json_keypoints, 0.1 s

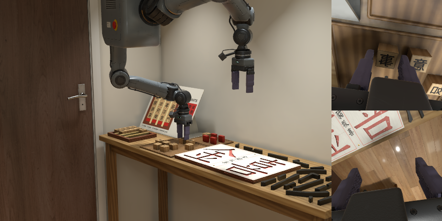R 325 -399 382, 0 0 -100, 0 -100 0, 94. L 354 213 42, 0 0 -100, 21 -98 0, 44. Base. Camera -797 -2146 692, 40 90 -19, 91 -41 -2
{"right": {"points": [324.7, -398.6, 501.7, 324.7, -341.6, 381.6, 324.6, -455.6, 381.7]}, "left": {"points": [354.6, 213.1, 162.0, 360.9, 182.1, 41.9, 347.4, 244.6, 42.1]}, "base": [0.0, 0.0, 0.000]}

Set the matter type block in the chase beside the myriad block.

{"right": {"points": [324.6, -398.6, 501.7, 324.7, -341.6, 381.6, 324.6, -455.6, 381.7]}, "left": {"points": [353.7, 214.2, 155.0, 356.4, 201.8, 35.0, 351.4, 225.2, 34.9]}}
